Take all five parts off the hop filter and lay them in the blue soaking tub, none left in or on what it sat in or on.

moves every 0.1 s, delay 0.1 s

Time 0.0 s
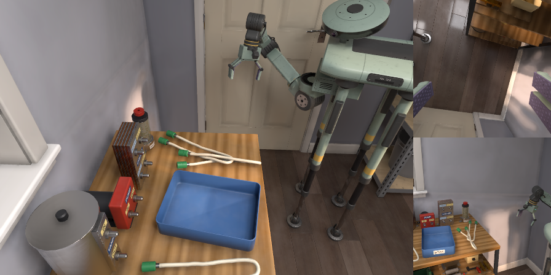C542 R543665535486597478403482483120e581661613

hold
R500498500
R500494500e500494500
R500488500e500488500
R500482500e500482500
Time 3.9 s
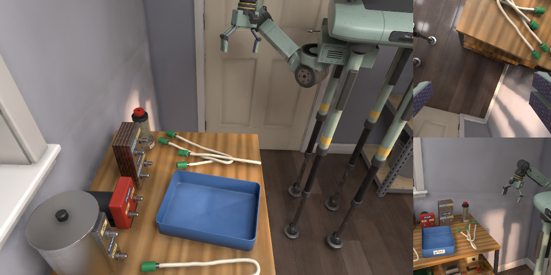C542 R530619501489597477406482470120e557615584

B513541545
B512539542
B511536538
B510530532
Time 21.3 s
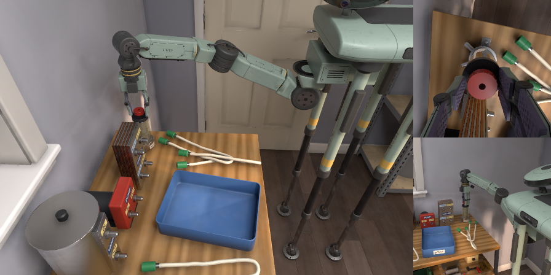C542 R437653459499600500600501504044e515620496

hold
hold
hold
hold
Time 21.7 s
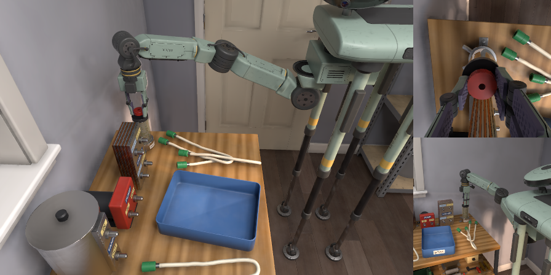C542 R437653459499600501600501499035e515620496

hold
R500500500500496500500
R500500500500475500500
R500500500500452500500
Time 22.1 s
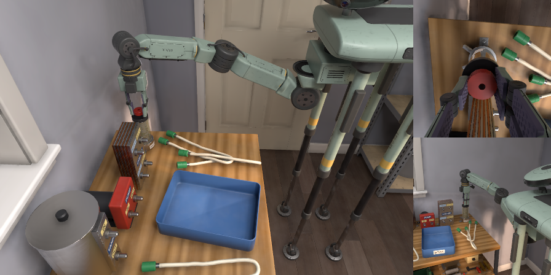C542 R437653459499600501600501503034e515620496

R500500500500439499500
R500500500500436499500
R499499500500436500500
R499499500500436500500
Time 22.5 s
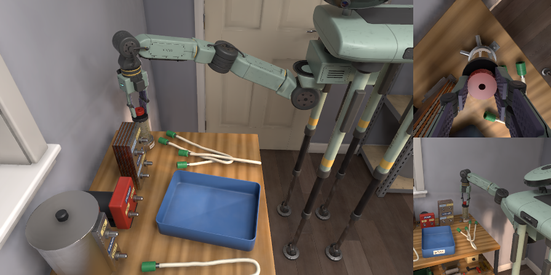C542 R437653459500600500564500577034e515620496

R499499500500436500500
R499499499500437500500
R499499499500436501500
R499499499500436501500
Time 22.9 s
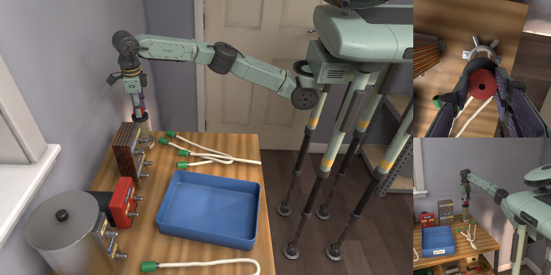C542 R437653459500600500480500598034e514621496

R499499499500436500500
R499499498500435500500
R499499498500436501500
R500499498499435500500
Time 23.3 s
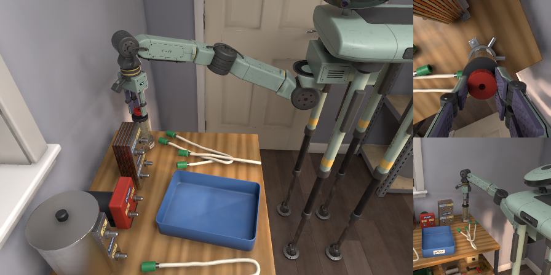C542 R437653459501600500411501545034e514622495

R500498498500437500500
R500498498500437500500
R500498498500437500500
R501498498500437500500
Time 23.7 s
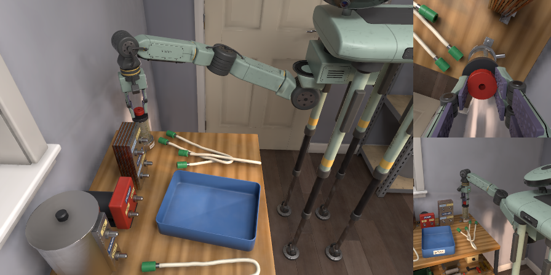C542 R437653459500600500409500458034e514623495

R501498498500436499500
R501498498500437499500
R501498498500437500500
R501498499500440500500
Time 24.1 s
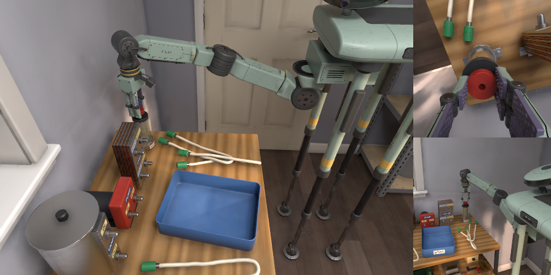C542 R437653459500600500476500403034e513623495

R501498499500460500500
hold
hold
hold
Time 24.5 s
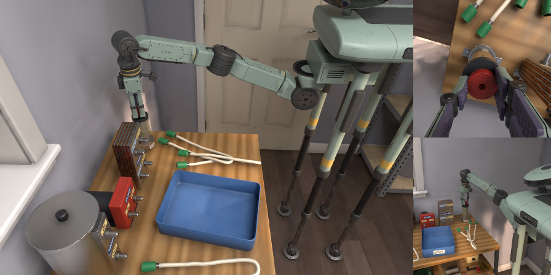C542 R437653459500600500521500402034e513623495

R501498499500500500512
hold
hold
hold
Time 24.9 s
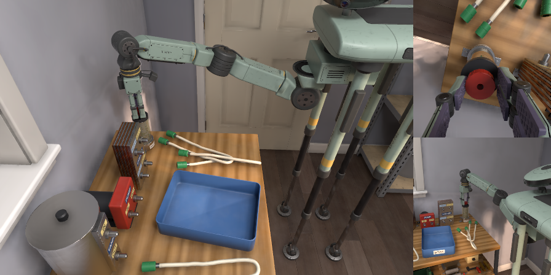C542 R437653458500600500522500402046e513623495

R500501501500514500500
R500502500500537500500
R500502500500555500500
R500501500500562500500
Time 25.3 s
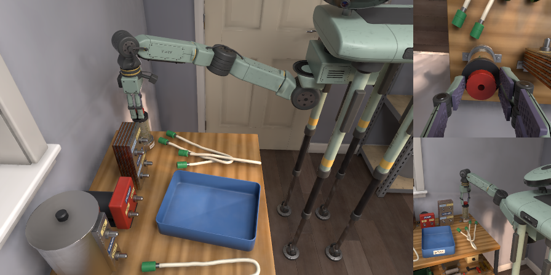C542 R437653459500600500488500401047e513623495

R500500500500563500500
R500499500500563500500
R500500500499563500500
R500500500499563500500
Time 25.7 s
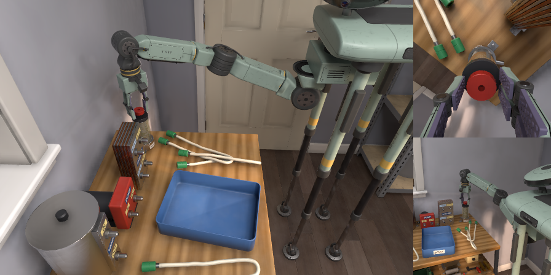C542 R437653459500600500415500447047e514623494

R500500501500564500500
R500500500500562500500
R500500499500564500500
R500500500500564500500
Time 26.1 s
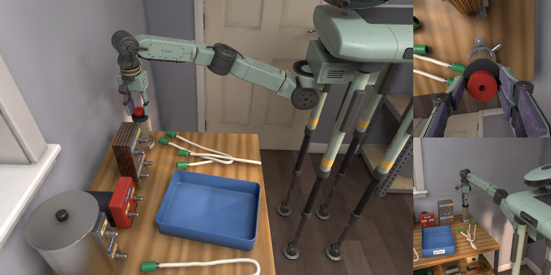C542 R437653459500600500406500533047e514622495

R500500500500563500500
R500500500500563501500
R500500500500564501500
R500500500499564500500
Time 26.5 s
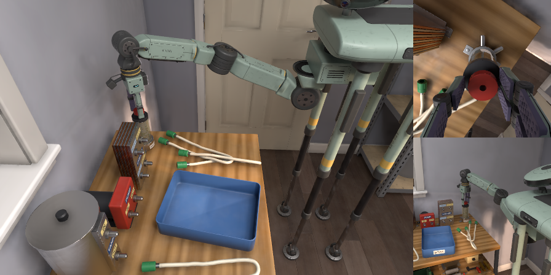C542 R437653459500600500466500594047e514621495

R500500500499564500500
R500500500500564500500e500501501
R500500500500564500500
R500500500500563500500
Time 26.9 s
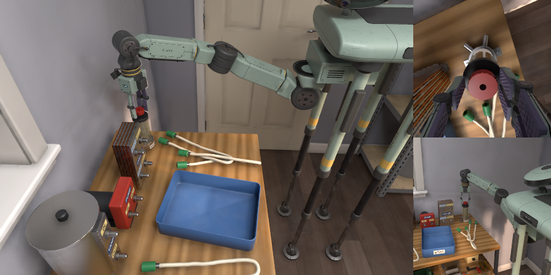C542 R437653459500600500553500585047e514621496

R500500500500564500500
R500500500500564500500
R500500500500551500479
R500500500500526500500
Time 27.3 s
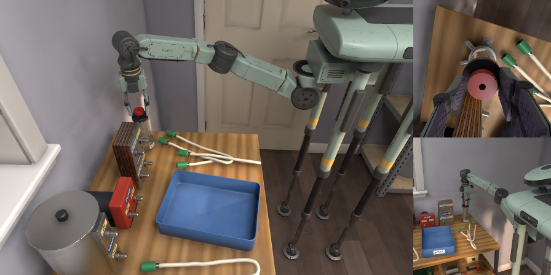C542 R437653459500600500599500512047e514620496

R500500500500508500500
hold
hold
hold
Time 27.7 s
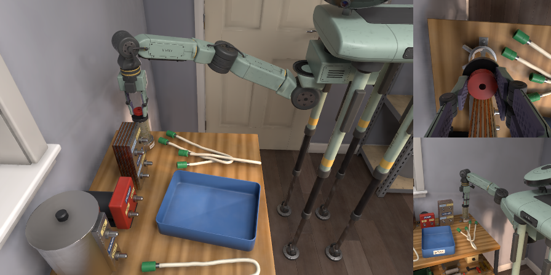C542 R437653459500600500600500499036e514620495

hold
hold
R501500500500486500500
R501500500500463500500
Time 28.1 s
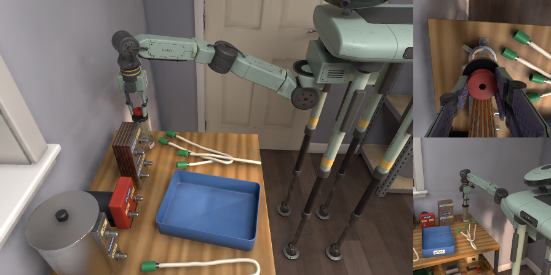C542 R437653459500600500600500500035e514620495

R500500500500444500500
R500499500500437500500
R500499500500435500500
R500499500500436500500
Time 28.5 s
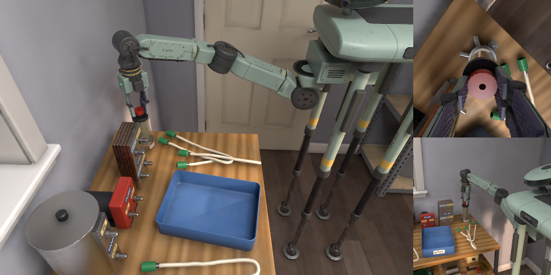C542 R437653459500600500572500569035e514621496

R500499500500436500500
R499499500500437500500
R499499500500437500500
R499499499500436500500
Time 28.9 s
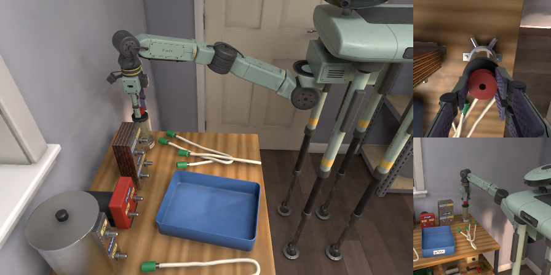C542 R437653459500600499492501600035e514622496

R499499499500435500500
R499499499500436501500
R499499499500436501500
R499499498500436500500
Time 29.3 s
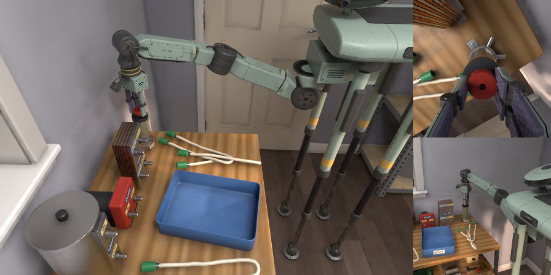C542 R437653459500600499416501555035e514622496

R499498498500437500500
R499498498500436501500
R500498498500436500500
R500498498500435500500
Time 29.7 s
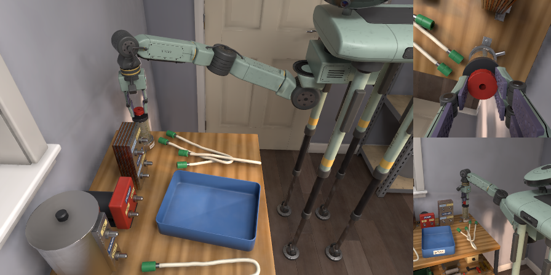C542 R437653459501600500405501469035e513623495

R500498498500436500500
R500498498500435500500
R501498498500436500500
R501498498500436500500
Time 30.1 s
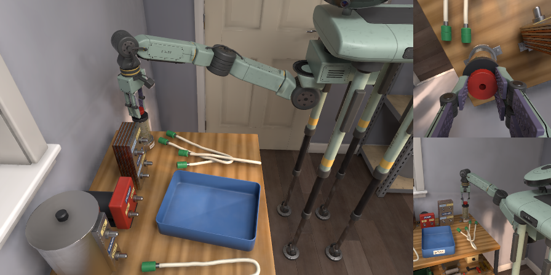C542 R437653459500600501466501406035e513623495

R501498498500450500500
R501498498500474500500
hold
R501498499500499500500
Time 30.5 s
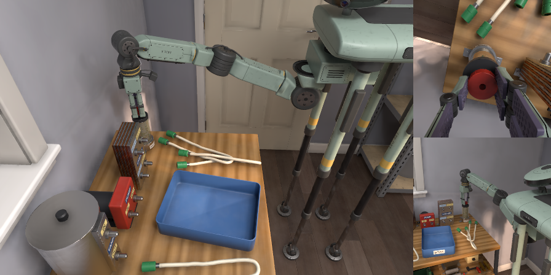C542 R437653459500600500521501402035e513623495

hold
hold
R501498499500500500511
hold
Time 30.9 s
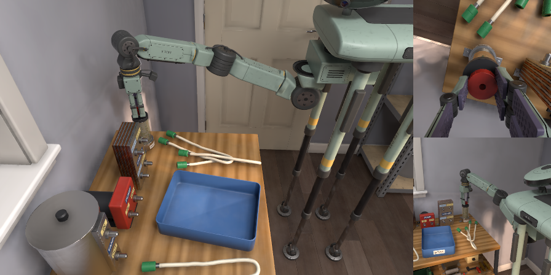C542 R437653459500600500522500402035e513623495

hold
hold
R500500500
hold
R500500500500514500500
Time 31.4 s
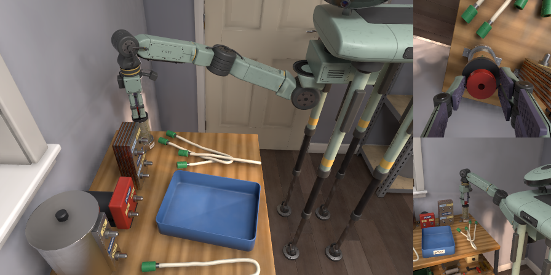C542 R437652459500600500522500402046e513623495

R500502500500538500500
R500502500500556500500
R500501500500563500500
R500500500499563500500
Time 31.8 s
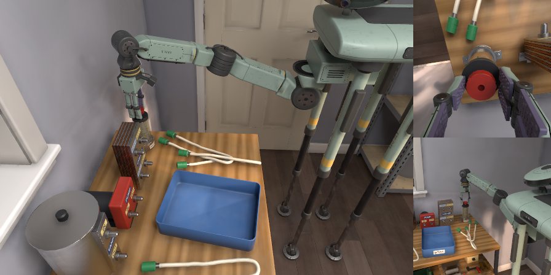C542 R437653459500600501467501406046e513623495

R500500500499563500500
R500500501500564500500
R500500500500563500500
R500500499500564500500
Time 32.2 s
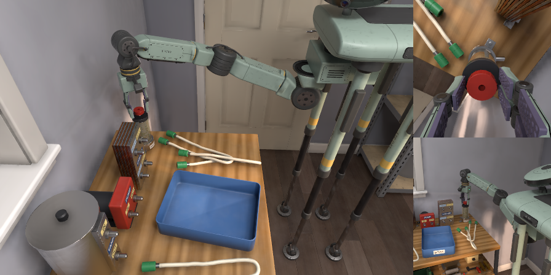C542 R437653459501600500406501467046e513623495

R500500500500564500500
R500500500500563500500
R500500500500564500500
R500500500500564501500
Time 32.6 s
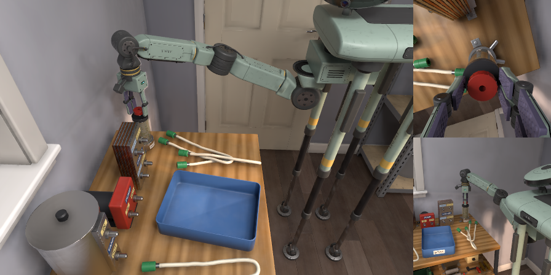C542 R437653459500600500415500553046e514622495

R500500500500564501500
R500500500500563500500
R500500500499563500500
R500500500499564500500
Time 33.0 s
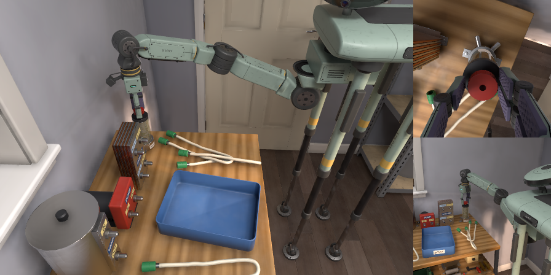C542 R437653459500600500489500599046e514621495

R500500500500564500500
R500500500500563500500
R500500500500562500500
R500499501500563500500
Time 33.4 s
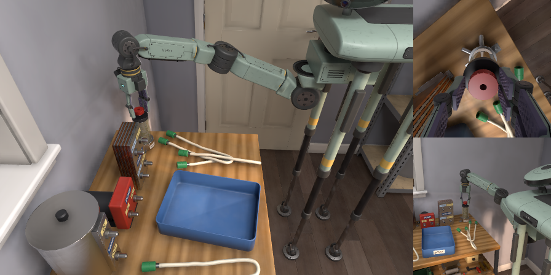C542 R437653459500600500570500571046e514621495

R500499500500565500500
R500500499500551500479
R500501500500527500500
hold
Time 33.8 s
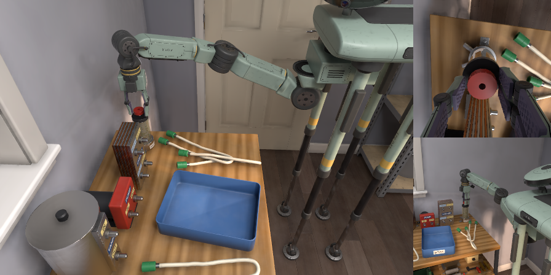C542 R437653459500600500600500501045e515620495

R500500500
R501500500500500500500
hold
hold
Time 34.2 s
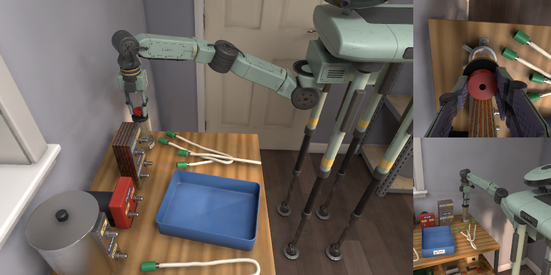C542 R437653459499600500600501499036e515620495

hold
R501500500500486500500
R501499500500462500500
R501499500500444500500
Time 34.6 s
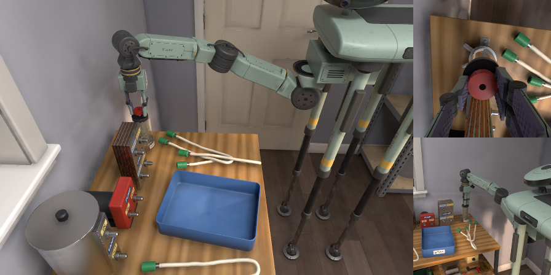C542 R437653459499600500599501511035e515620496

R501499500500436500500
R500499500500436500500
R500499500500436500500
R500498500501437500500
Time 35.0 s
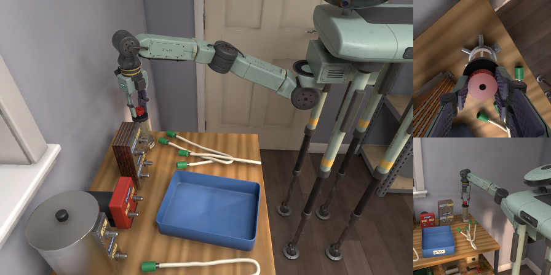C542 R437653459500600500555501583035e514621496

R500498500501436500500
R500498500500437500500
R499498500500436500500
R499498499500437500500
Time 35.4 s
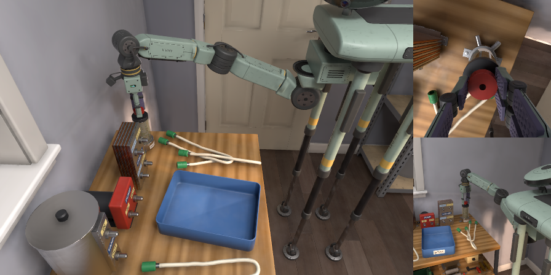C542 R437653459500600499468501595035e514621496

R499498499500437501500
R499497499500436501500
R499497499500436500500
R499497499499437500500
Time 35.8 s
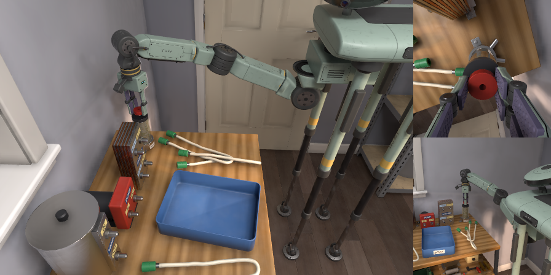C542 R437653459501600500406501535035e514622495

R500497498499436500500
R500497498499436500500
R500496498499436500500
R500496498500436500500
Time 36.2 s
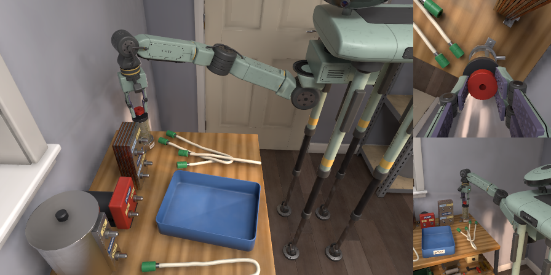C542 R437653459501600500414501449035e514622495

R500496498500435500500
R500496498500435500500
R501496498500437500500
R501496498500450500500
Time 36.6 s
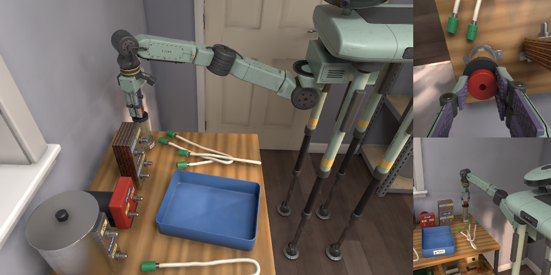C542 R437653459500600500487500401035e513623495

R501496498500474500500
hold
hold
R503488499500504500500
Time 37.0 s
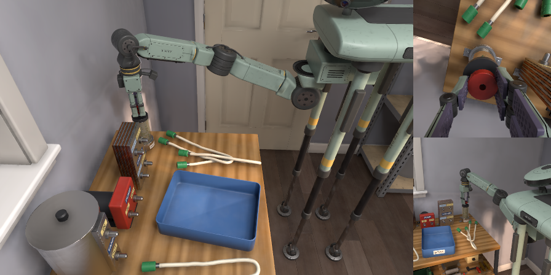C542 R437652459500600501521501402035e513622494

R508478498500510500500
R521481497500517499500
R532492498500523500500
R538500500499526500500
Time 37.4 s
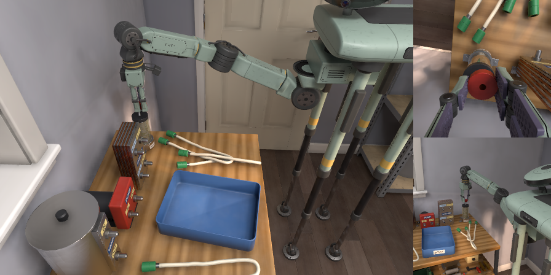C542 R442646458500600501505501400035e515619495

R549501497499531499500
R561502493499539498500e512500545
R565504486500544499500
R562506479499545499500
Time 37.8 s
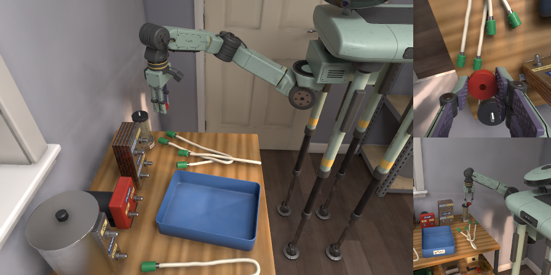C542 R463646456499600501459500409035e519619515

R558508468499546498500
R551509460499545498500
R547511452499546499500
R543513446499545499500e494493473
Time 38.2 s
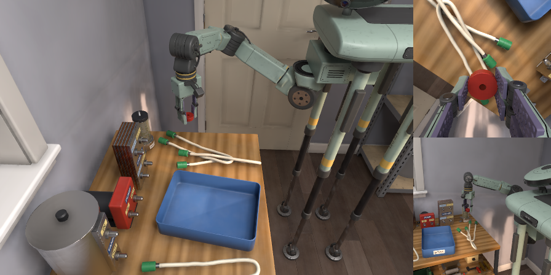C542 R485649442500600500413500451035e523614520

R540513445499543499500e488504466
R539513444499543500500e487506461
R539513443499544500500e488507457
R539512443499543500500e490506454
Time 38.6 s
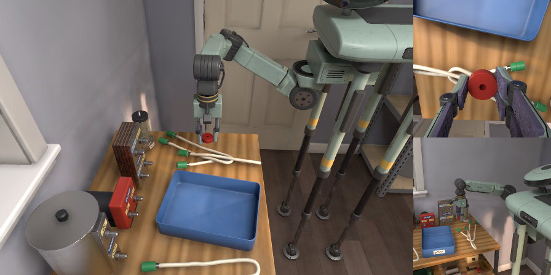C542 R501655419500600500401500510035e520613507

R538513444499543500500e493507451
R538513445499542500500e497506450
R537518447499544500500e499509450
R532525453499544500500e501509456
